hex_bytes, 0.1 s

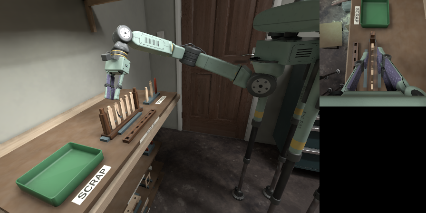R -201 202 562, -19 85 -50, -93 0 36, 22. Camera 370, -3 43 90, 100 7 0

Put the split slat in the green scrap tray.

7BB7FB8647EC7FB804D75
